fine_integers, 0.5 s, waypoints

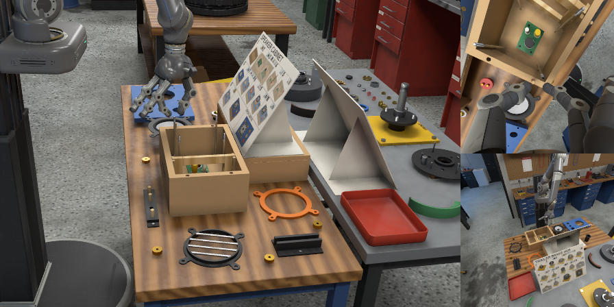R 448 -33 991, -1 -10 -99, -83 -55 6, 21, tips 0 -24 175, 30 125 157, 0 21 178, -30 124 157. Base. Camera 503 -1639 1694, 7 88 -47, 100 -5 5
44795,-3324,99083,26833,-14404,636,2142,0,-2364,17548,3034,12514,15656,0,2108,17806,-3034,12444,15690,0,0,0

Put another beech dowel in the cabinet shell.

43023,-14567,100281,28682,-10896,447,2169,0,-2407,17543,3034,12492,15688,0,2058,17809,-3034,12378,15752,1,0,-1
